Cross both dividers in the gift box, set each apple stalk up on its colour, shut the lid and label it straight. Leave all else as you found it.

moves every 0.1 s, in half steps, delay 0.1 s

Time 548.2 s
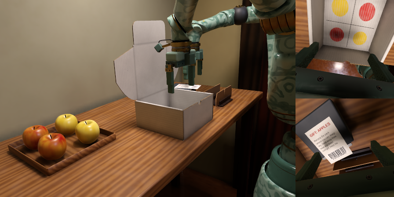C517 R554560527500600499569500573110e618490557 L528551445500600500570501572110e539459385

hold
R506496496
R512490492
R525478483 L503498499
R541468473 L503498499
R553460465
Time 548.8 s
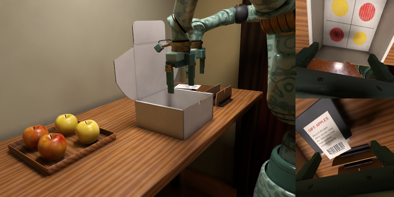C517 R558557525500600499569500573110e619488558 L528551445500600500570500572110e539459385

R554458463
R545464470
R531474479
R518486489
hold
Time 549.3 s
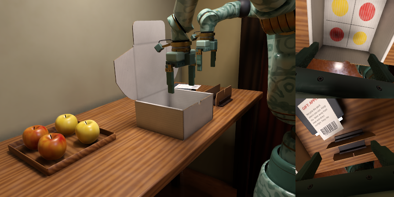C517 R569549517500600499569500573110e624481562 L528551445500600500570500572110e539459385

hold
hold
B500502499
B498506498
B496511496
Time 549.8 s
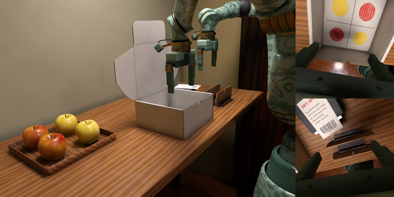C517 R569549517500600499569500572110e624481562 L527551445500600499570501572110e538459384

B495517494
B493523492
B491529491
B490533489
B489538487
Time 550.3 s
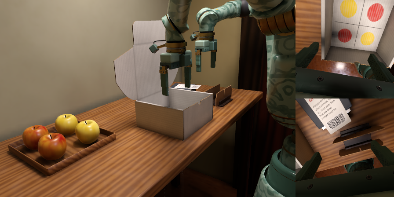C517 R565549509500600499571500571110e622481554 L522551438500600499571501570110e533459378

B488541486
B487544485
B487546485
B486547485
B486548484
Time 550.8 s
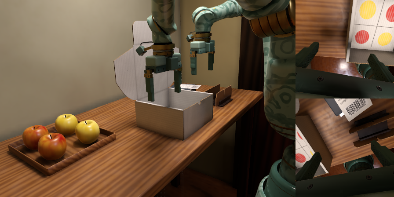C517 R557549493500600499574500567110e616481535 L510551424500600500575501566110e518459364

B486548484
B487547484
B487545485
B487542486
B488539487
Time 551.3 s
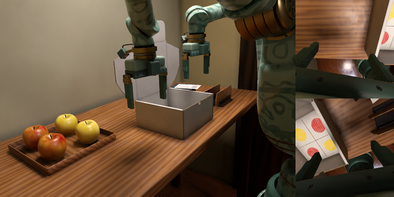C517 R547549476500600499578500562110e609481515 L497551410500600500579500562110e501459350

B490536488
B491532489
B492527491
B493521493
B495515495
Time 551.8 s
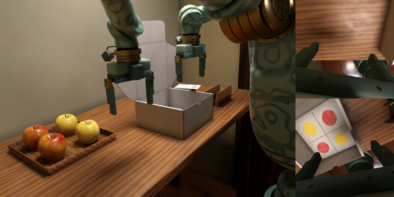C517 R540549464500600499580500559110e602481500 L487552401500600500581500559110e488459340

B497509497
hold
hold
hold
hold
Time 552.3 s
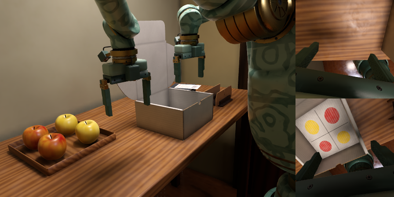C517 R539549462500600499581500559110e601481496 L485551399500600500582500558110e485459337

hold
R512496508
R528492520
R555486538
R576480550
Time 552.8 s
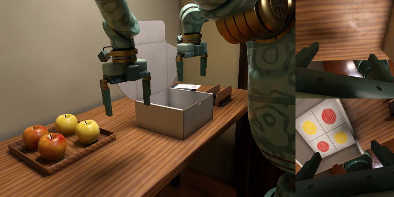C517 R542548465500600499581500559110e604480498 L485551399500600500582500558110e485459337

R591476561
R597474566
R599474567
R600474565
R600476565
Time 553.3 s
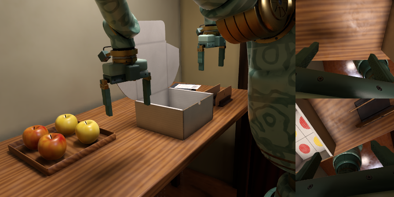C517 R566542481499600499581501559110e629475508 L485551399500600500582500558110e485459337

R598476564
R594474563
R588476558
R565482545
R542490528
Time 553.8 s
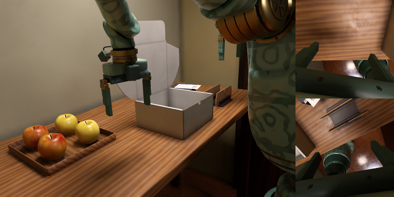C517 R590536497499600499581501559110e659473509 L485551399500600500582500558110e485459337

R520496514
hold
R502498501
hold
hold
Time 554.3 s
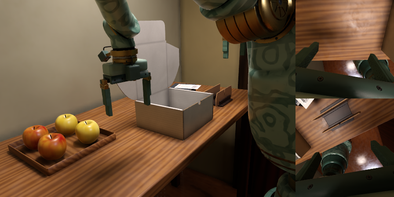C517 R593535500500600499581500559110e665473508 L485551399500600500582501558110e485459337

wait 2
R497500497497500501500
R492502490494500504500
R488506483490500507500e497504501
R481508478488502508500e495502502
R476508471483504512500e497502501
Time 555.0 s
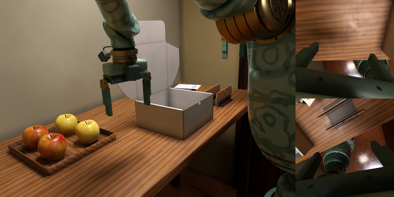C517 R591536497497600494581506559110e664474508 L485551399500600500582501558110e485459337

R468508464480504515500e495504502
R464508457475506517500e495504502
R455504453471510520500e492506503
R450500451466514522500e497506503
R443494447462520525500e498510504
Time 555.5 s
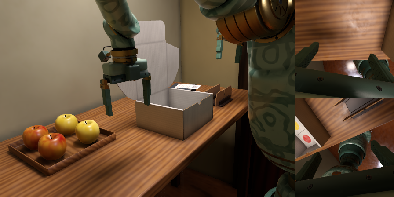C517 R582537487482595474582529549110e663475509 L485551399500600500582501558110e485459337

R435486449459526527500e497510503
R430478451453532527500e492512503
R424468459447538524500e490514507
R419460470444546523500e490514507
R417454484440552517500e489512506
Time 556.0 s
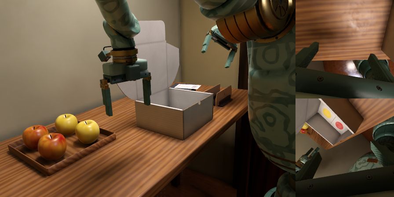C517 R564532475453571448581559507110e660477510 L485551399500600500582501558110e485459337

R419452498436556510500e484516506
R420454516433562507500e484520506
R424462538433566502500e489520506
R429474555433568498500e482518505
R435490571431572493500e484524506
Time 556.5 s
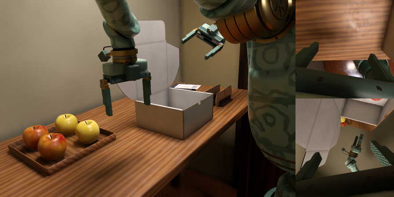C517 R543522479421538452561545435110e656481511 L485551399500600500582501558110e485459337

R446510585431574488500e482522505
R459530595433576483500
R475554598434576476500
R489584587430574470500
R498586581433572469500e479520503
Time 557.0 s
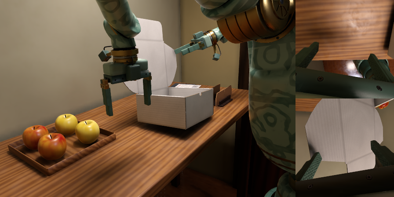C517 R532531504407537495498481402110e651487513 L485551399500600500582501558110e485459337

R516586562433568468500e481518502
R525584547432566467500e479518502
R532578536433564468500e482514501
R540572533435568468500e487510500
R552560530441572466500e491504500
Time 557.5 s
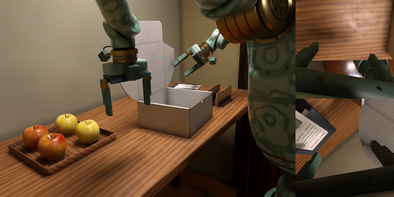C517 R537551516424564515442444441110e647491513 L485551399500600500582501558110e485459337

R563552526446574464500e491500500
R569542518450574464500e489498499
R571532508457568465500e489496499
R570522497461562465500e489496499
R566516490467554467500e489494499
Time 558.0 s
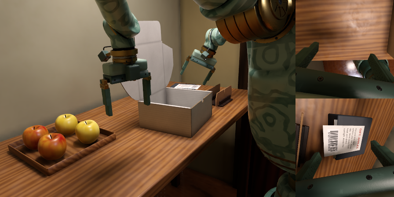C517 R556563520464592517410462521110e644491513 L485551399500600500582501558110e485459337

R559508485472548470500e494496499
R551502484478542472500e494498499
R545500483480534476500e496500500
R539498482483528479500e496498500
R531496485487522481500e494496499
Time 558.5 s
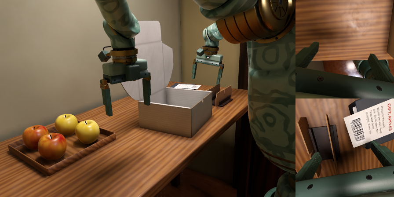C517 R568564517490599506417488555110e644491513 L485551399500600500582500558110e485459337

R523494488491516485500e494498499
R518494490493512490500e500502500
R511496494496508494500
hold
R501500498
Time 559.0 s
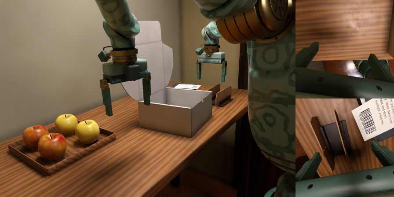C517 R573563514500600500424500565110e643491513 L485551399500600500582501558110e485459337

hold
hold
R500500500500500500460
R500500500500500500460
R501500498500500500460
R501498498500500500463
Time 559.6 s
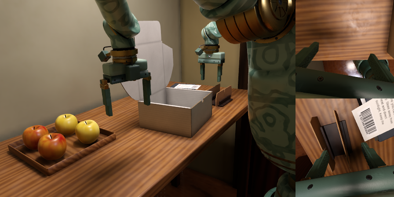C517 R573563514500600500424500565069e643491513 L485551399500600500582501558110e485459337

hold
hold
hold
R497500492500498500500
R492502483
R491522481499498502500
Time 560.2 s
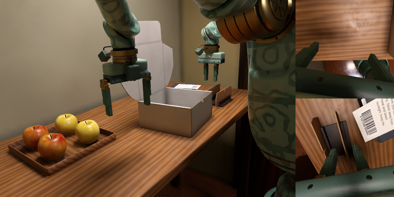C517 R572563513500600500424500565034e642491513 L485551399500600500582501558110e485459337

R494546484499498502500
R498556490
R497550497
R499538497
R501528498
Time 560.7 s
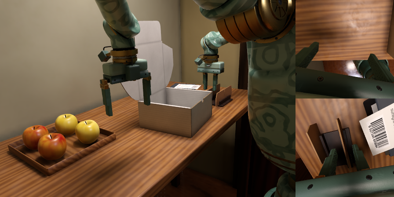C517 R571575510500600499423500564034e640498513 L485551399500600500582501558110e485459337

R502516501
hold
hold
R500498500500500500466
hold
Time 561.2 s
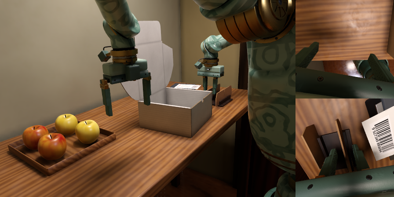C517 R571577510500600500423500564033e640499513 L485551399500600500582501558110e485459337

hold
hold
hold
hold
R501482498
R501462498
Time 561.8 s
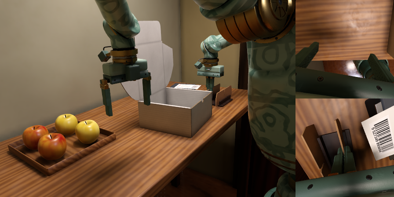C517 R571576510500600500423500564002e640499513 L485551399500600500582501558110e485459337

R501430498
R503410499500504500500
R509422500500530500500
R516454499498558499500e514456498
R519482498498574499500e512464497
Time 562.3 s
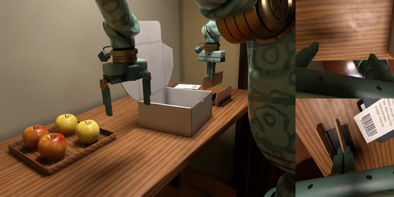C517 R573560510499600500438500579002e643487513 L485551399500600500582500558110e485459337

R519494498498580499500
R519498498500582500500
R521500498500582500500
R521498498497582501500
R521498498497582501500
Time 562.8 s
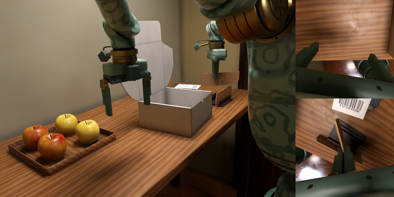C517 R577559510500600500499500600002e646482512 L485551399500600500582501558110e485459337

R521500498498582499500
R519500498500576500500
R514500498500558500500
R512498499500540500500
R506498501500522500500
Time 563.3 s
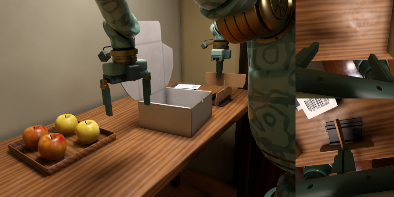C517 R582559509500600500559500581002e649478511 L485551399500600500582501558110e485459337

hold
hold
hold
R500510500500500500500
R500520500
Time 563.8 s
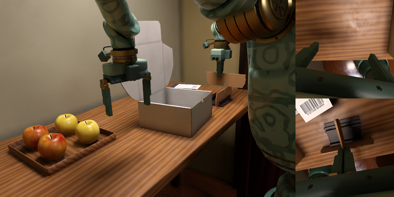C517 R582560510500600500564500577002e649478511 L485551399500600500582501558110e485459337

R500526500e495508502
R501526498
R501530498
R500534500
R502534501
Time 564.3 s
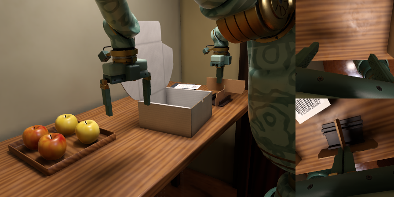C517 R582566510500600500564500577002e648480512 L485551399500600500582501558110e485459337

R501530498
R501524498
R500516500
R500508500
hold
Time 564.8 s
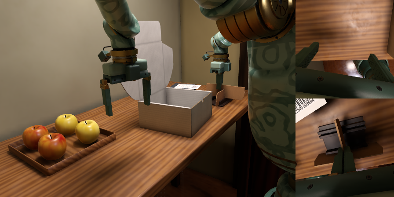C517 R582573510500600500564500577002e646485512 L485551399500600500582501558110e485459337

hold
hold
hold
R500500500500502500530
hold
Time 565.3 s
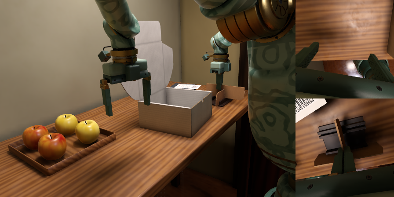C517 R582573510500600500564500577007e646485512 L485551399500600500582501558110e485459337

hold
hold
R501492498
R503478499
R501466498500488500500
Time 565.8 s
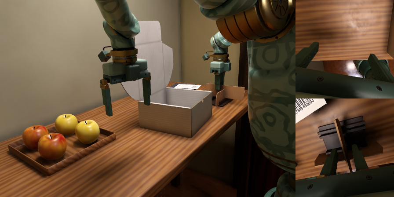C517 R582572510500600500565500576032e646485512 L485551399500600500582501558110e485459337

R501462494500468500500
R501472489500448500500
R502486486500432500500
R503498484500424500500
R503500484503422499500
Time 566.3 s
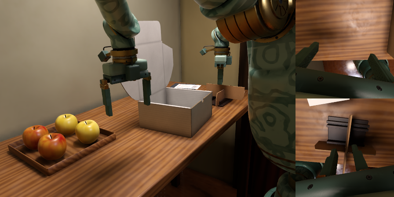C517 R582566507500600499529501596032e649483512 L485551399500600500582501558110e485459337

R502500486503422499500
R502500486500422500500
R502500486500422500500e502508501
R503500484501424498500
R500502485501426498500
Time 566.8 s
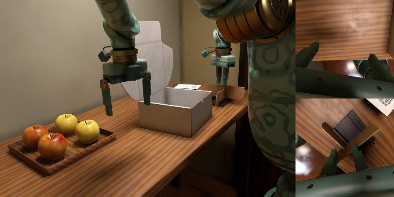C517 R583566503500600500453500588032e650487513 L485551399500600500582501558110e485459337

R500510485500428500500
R502526490500446500500
R502546495500472500500
R501552498
R500542500
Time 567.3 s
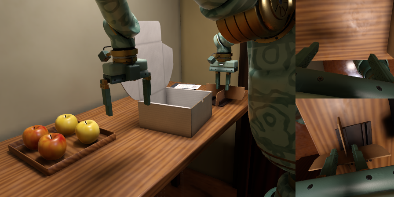C517 R583573501500600499423501564032e650492513 L485551399500600500582501558110e485459337

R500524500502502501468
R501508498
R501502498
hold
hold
